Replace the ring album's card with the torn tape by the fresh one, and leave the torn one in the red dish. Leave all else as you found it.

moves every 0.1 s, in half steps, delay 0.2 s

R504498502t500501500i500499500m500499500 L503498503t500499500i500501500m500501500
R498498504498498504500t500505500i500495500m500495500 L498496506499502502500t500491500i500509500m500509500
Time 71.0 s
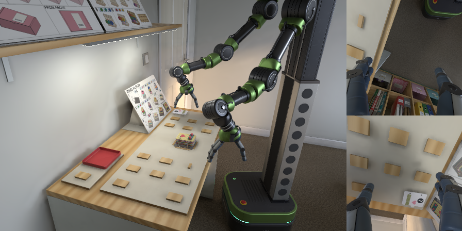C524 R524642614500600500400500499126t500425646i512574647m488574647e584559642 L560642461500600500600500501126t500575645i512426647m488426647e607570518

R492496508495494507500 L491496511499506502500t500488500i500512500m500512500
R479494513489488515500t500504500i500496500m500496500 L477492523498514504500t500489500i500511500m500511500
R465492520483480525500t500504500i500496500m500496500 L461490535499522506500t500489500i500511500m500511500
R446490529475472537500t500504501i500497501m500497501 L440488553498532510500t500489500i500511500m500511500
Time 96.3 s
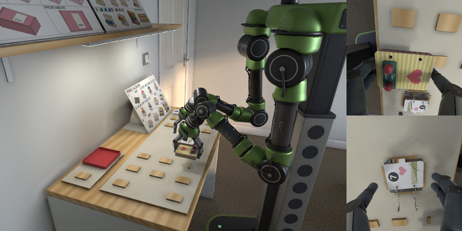C524 R521655541500600500594500467114t500434645i512565647m488565647e617630548 L519650485500600500406500533097t500558646i512443647m488443647e597632431

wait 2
R502508499
R504520499
R504536501498498499500
R505544503
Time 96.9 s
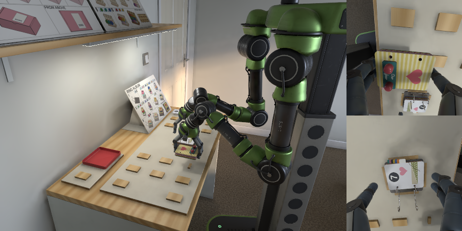C524 R520656542500600500594500467114t500434645i512565647m488565647e617630548 L519650485500600500406500533097t500558646i512443647m488443647e597632431

R503542503
R502534501
R502520499
hold
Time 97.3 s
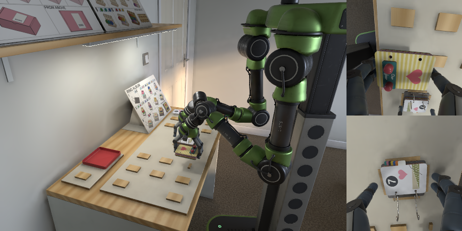C524 R521662542501600499595499468114t500434645i512565647m488565647e619630548 L519650485500600500406500533097t500558646i512443647m488443647e597632431

hold
R502500499
hold
hold
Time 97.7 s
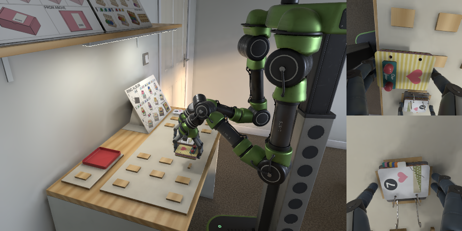C524 R521664542501600499595499468114t500434645i512565647m488565647e620629548 L519650485500600500406500533097t500558646i512443647m488443647e597632431

Rt500505500i500495500m500495500
hold
Rt500505500i500495500m500495500
Rt500505500i500495500m500495500
Rt500505500i500495500m500495500
Rt500505500i500495500m500495500
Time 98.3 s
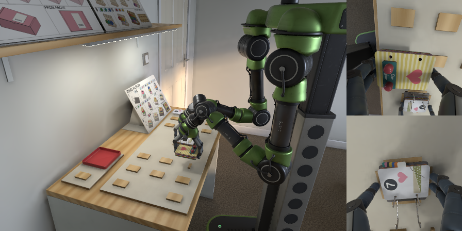C524 R521665542501600499595499468103t500439646i512560647m488560647e620629548 L519650485500600500406500533097t500558646i512443647m488443647e597632431

Rt500501500i500499500m500499500
Rt500505501i500496501m500496501
hold
Rt500506501i500495501m500495501
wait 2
R502492499
R502486499
R502482499
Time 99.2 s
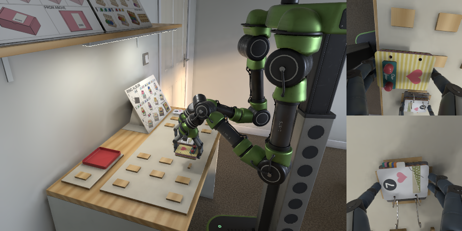C524 R521664542501600499595499468098t500442646i512557647m488557647e620629548 L519650485500600500406500533097t500558646i512443647m488443647e597632431

R502480499
hold
hold
R502496499
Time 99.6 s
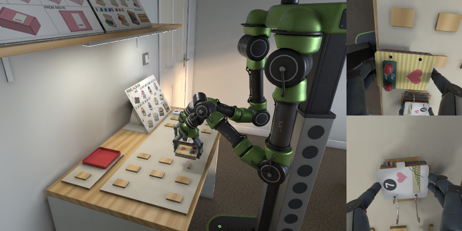C524 R521662542501600499595499468098t500442646i512557647m488557647e619630548 L519650485500600500406500533097t500558646i512443647m488443647e597632431

hold
hold
R502488499
R502478499
R502460499
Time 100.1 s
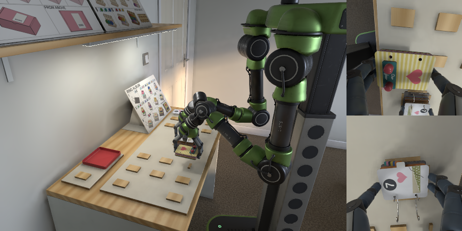C524 R521661542501600499595499468098t500442646i512557647m488557647e619630548 L519650485500600500406500533097t500558646i512443647m488443647e597632431

R500448500500502500500
R491450505500508500500
R478458510500514500500
R459474517500524500500
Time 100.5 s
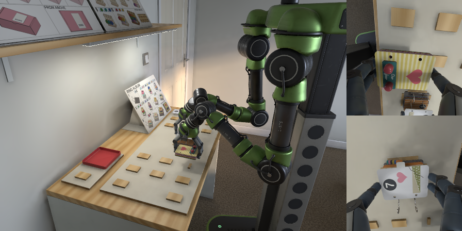C524 R520654542501600499594499467098t500442646i512557647m488557647e616630547 L519650485500600500406500533097t500558646i512443647m488443647e597632431

R444486524500534500500
R433494529500542500500
R426496533502546499500
R424498533502546499500
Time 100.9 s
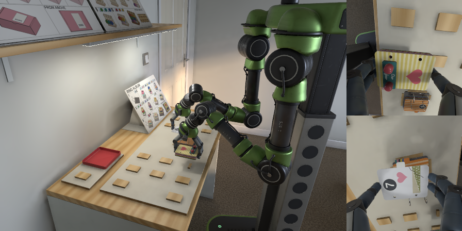C524 R512651545501600499588499452098t500442646i512557647m488557647e605632546 L519650485500600500406500533097t500558646i512443647m488443647e597632431

R422496534500546500500
R424496533501548502500
R424496533501548502500
R424498533501548502500
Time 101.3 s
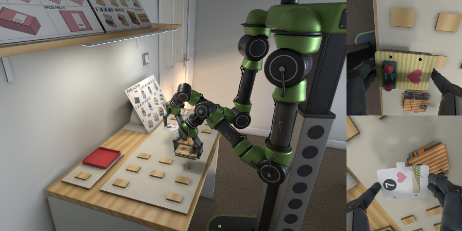C524 R499651551501600499572498430098t500442646i512557647m488557647e590632544 L519650485500600500406500533097t500558646i512443647m488443647e597632431

R424498533500546500500
R428496532500544500500
R435496528500540500500
R450496522501532502500
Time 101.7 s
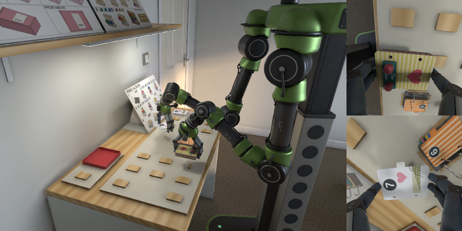C524 R487651556500600498551498414098t500442646i512557647m488557647e575629544 L519650485500600500406500533097t500558646i512443647m488443647e597632431

R465496516501522502500
R482498509
hold
R498498501
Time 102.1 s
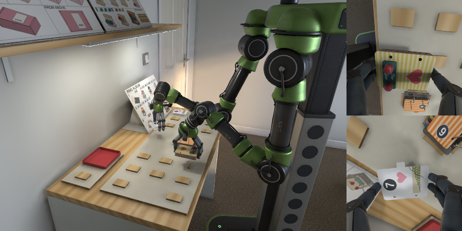C524 R480651559500600498538498407098t500442646i512557647m488557647e567626545 L519650485500600500406500533097t500558646i512443647m488443647e597632431

hold
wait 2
B501503500
B503510500
B506521500
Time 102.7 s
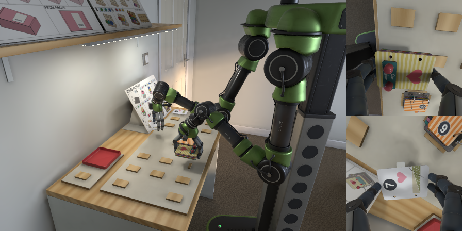C524 R479650559499600498537499407098t500442646i512557647m488557647e566626544 L519650485500600500406500533097t500558646i512443647m488443647e597632431

R500498494502502499500 B509533500
B512544501
B515552501
B517559501
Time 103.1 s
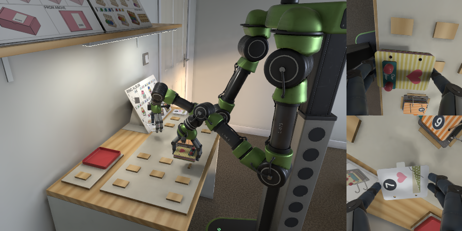C524 R476651550499600498537498407098t500442646i512557647m488557647e562626532 L516650476500600500406500533097t500558646i512443647m488443647e593632418

B518563500
B519565501
B519564501
B518563501
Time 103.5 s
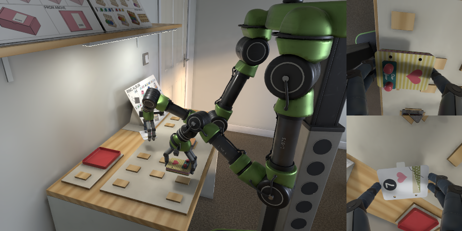C524 R468651527500600499537499407098t500442646i512557647m488557647e555626513 L508651454500600500406500533097t500558646i512443647m488443647e587632400

B516558500
B515552500
B513544501
B510535501
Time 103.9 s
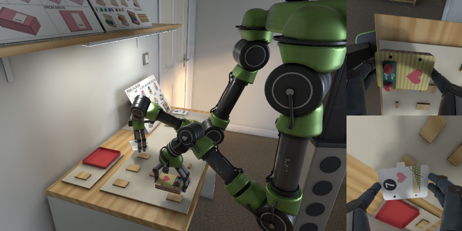C524 R458650498500600499537499407098t500442646i512557647m488557647e545626482 L499651424500600500406500533097t500558646i512443647m488443647e576632369

B506523500
B503511500
hold
hold
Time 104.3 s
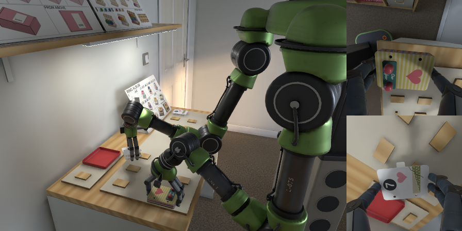C524 R454650485500600499537499407098t500442646i512557647m488557647e541626471 L494651411500600501406500533097t500558646i512443647m488443647e573632358

hold
hold
hold
hold
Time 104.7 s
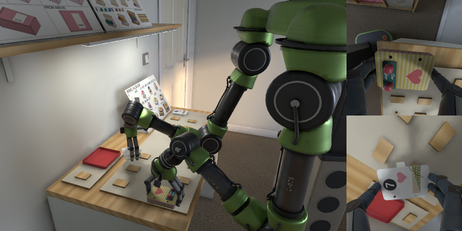C524 R454651486500600499537499407098t500442646i512557647m488557647e541626472 L495650412500600500406500533097t500558646i512443647m488443647e573632358

hold
hold
R493500504
R479502508
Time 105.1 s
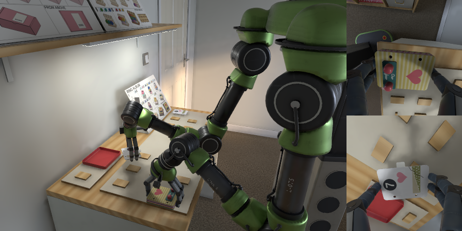C524 R454650485500600499537499407098t500442646i512557647m488557647e541626471 L494650412500600500405500533097t500558646i512443647m488443647e573632358

R457504516
R436506523
R414508533
R395510541
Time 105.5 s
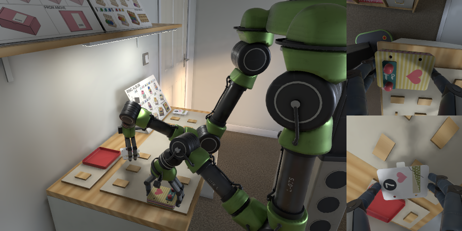C524 R451651487500600499537499407098t500442646i512557647m488557647e538625472 L494650412500600500405500533097t500558646i512443647m488443647e573632358

R386510545
R381510544
R391508542
R406508535
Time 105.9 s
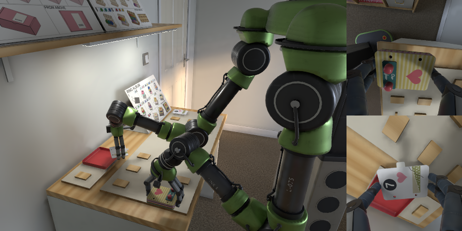C524 R432653493500600499537499407098t500442646i512557647m488557647e521616475 L494650412500600500405500533097t500558646i512443647m488443647e573632358

R431504527
R453502519
R476500511
hold
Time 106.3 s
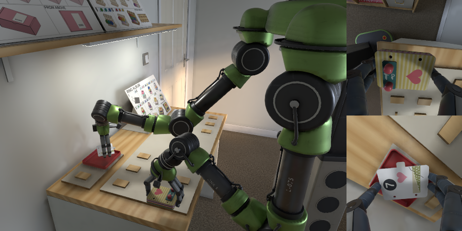C524 R417655499500600499537499407098t500442646i512557647m488557647e509607477 L494651412500600500405500533097t500558646i512443647m488443647e573632358

R498498501
hold
hold
hold
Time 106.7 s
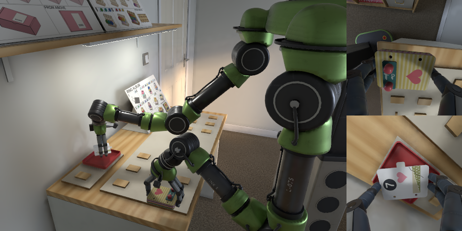C524 R415655500500600499537499407098t500442646i512557647m488557647e508605477 L494650412500600500405500533097t500558646i512443647m488443647e573632358

hold
hold
Lt500489501i500507500m500507500
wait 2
R501510496498502501500
R498524494
R498540492500504500500
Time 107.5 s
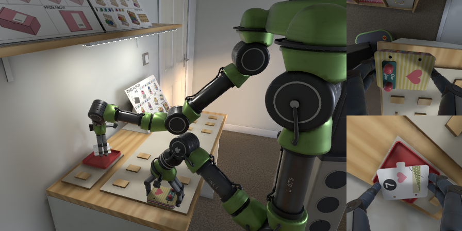C524 R415655500500600499537499407098t500442646i512557647m488557647e508605477 L494650412500600500405500533097t500557646i512443646m488443646e573632358

R498548492
R498548494
R501540498
R502524499
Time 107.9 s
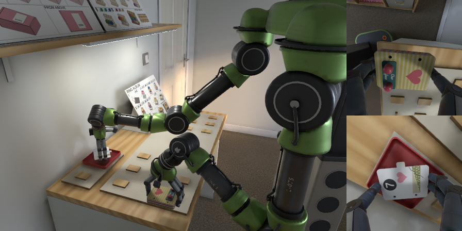C524 R414663498500600499535499406098t500442646i512557647m488557647e507605477 L494650412500600500405500533097t500557646i512443646m488443646e573632358

hold
hold
hold
Rt500504500i500497500m500497500
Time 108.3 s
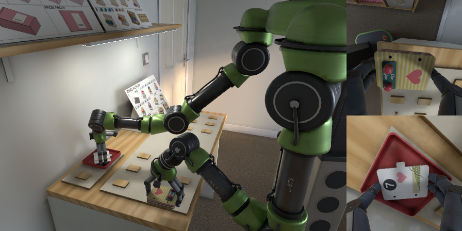C524 R414666498500600499535499406099t500441645i512557647m488557647e507605477 L494650412500600500405500533097t500557646i512443646m488443646e573632358

Rt500501500i500499500m500499500
Rt500499500i500501500m500501500
Rt500498500i500502500m500502500
Rt500497500i500503500m500503500
Rt500497500i500503500m500503500
hold
Ri500502500m500502500
Rt500499500
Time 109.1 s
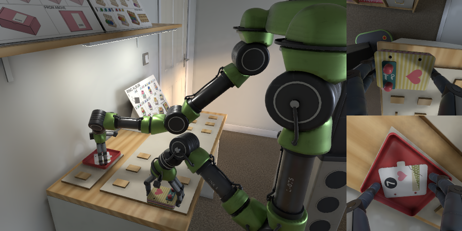C524 R414666498500600499535499406107t500437645i512562647m488562647e507605477 L494650412500600500405500533097t500557646i512443646m488443646e573632358

R502500499
R502498499
R502488499
R502474499
R504456499
R503444497
R507434494
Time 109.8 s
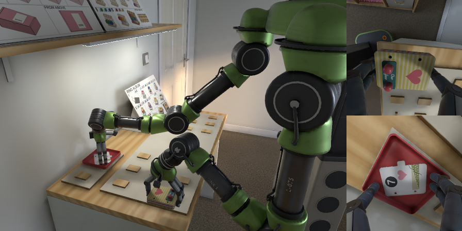C524 R414663499500600499535499406108t500437645i512562647m488562647e507605477 L494650412500600500405500533097t500557646i512443646m488443646e573632358

R513434486500498500500
R524448473500484500500
R539466459500466500500
R554484440499450498500
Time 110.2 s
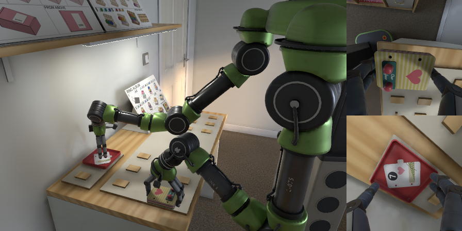C524 R415654497499600499536499407108t500437645i512562647m488562647e508605476 L494650412500600500405500533097t500557646i512443646m488443646e573632358

R568492422500438500500
R582496406500428500500
R594498394500422500500
R594498396500422500500
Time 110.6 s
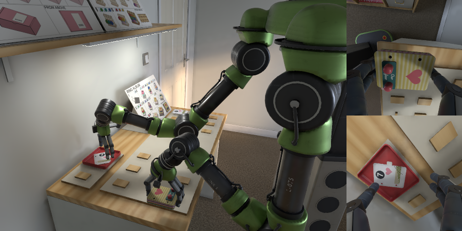C524 R425651486500600499564499423108t500437645i512562647m488562647e521616472 L494650412500600500405500533097t500557646i512443646m488443646e573632358

R588500402500426500500
R575500418500436500500
R561500432499448498500
R545500451499462498500
